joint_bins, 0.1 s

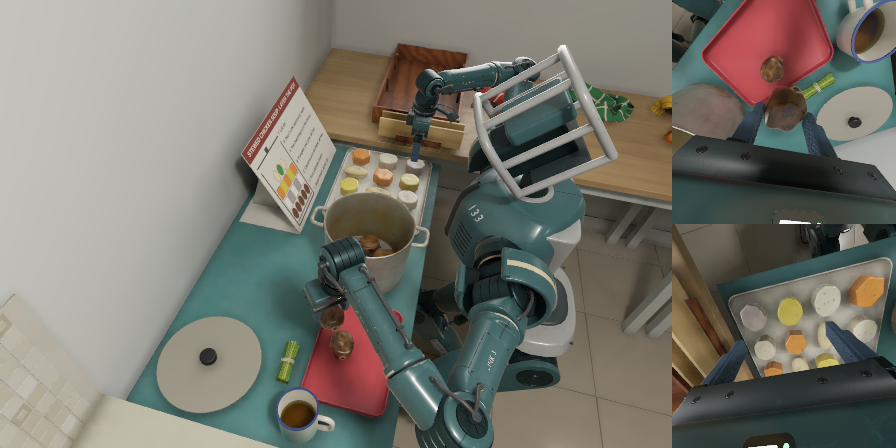R joints 32 104 -17 133 -71 93 -142, 277 -364 160, 0 0 -100, 0 100 0, 110. L joints 131 74 -110 121 110 -92 -1, 371 296 200, 11 -12 -99, 75 67 0, 54. Torso joints 261. Base. Camera 252 782 985, 16 -67 -73, -97 -26 3

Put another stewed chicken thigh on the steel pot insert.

128 128 128 128 128 128 128 255 128 114 132 127 133 131 147 118 128 128 128 128
